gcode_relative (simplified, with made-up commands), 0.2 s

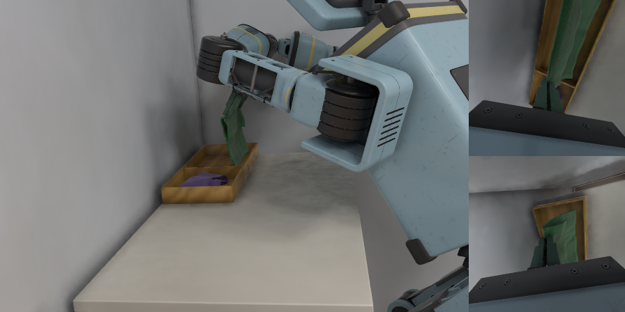R 718 -157 971, 43 27 -86, -73 -46 -51, 4. L 606 12 974, 45 27 -85, -72 -45 -52, 3. Base. Camera -425 1089 1206, 67 -70 -24, -74 -67 -8

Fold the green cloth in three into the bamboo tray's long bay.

T1 G91 G1 X22.3 Y14.5 Z-31.4 A0.2 B-0.3 C0.0 S1.6
T2 G91 G1 X22.6 Y14.0 Z-31.1 A0.0 B0.0 C0.0 S2.6
